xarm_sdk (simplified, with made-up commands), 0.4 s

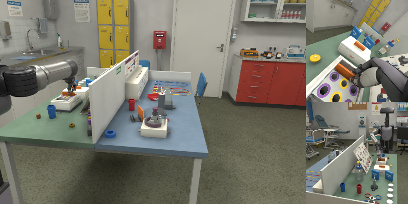R 695 -23 90, 0 23 -97, 100 -6 -2, 0, tips 13 31 105, 21 44 106, 6 45 105, -8 32 49. Base. Camera -661 -717 560, 94 8 -34, 10 -99 3
arm.set_servo_cartesian([694.7, -23.0, 89.5, -178.9, -13.4, 86.1])
arm.set_gripper_position(2)
arm.move_thumb(12.7, 31.4, 104.9)
arm.move_index(20.7, 43.6, 106.0)
arm.move_middle(6.0, 44.8, 104.8)
arm.move_ring(-8.3, 31.6, 49.3)
base.move(0.0, 0.0, 0.0)

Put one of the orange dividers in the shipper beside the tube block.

arm.set_servo_cartesian([695.0, -22.4, 82.4, -178.9, -13.4, 86.1])
arm.set_gripper_position(0)
arm.move_thumb(14.2, 45.3, 100.0)
arm.move_index(18.8, 37.2, 103.9)
arm.move_middle(5.2, 39.2, 102.0)
arm.move_ring(-8.3, 31.6, 49.2)
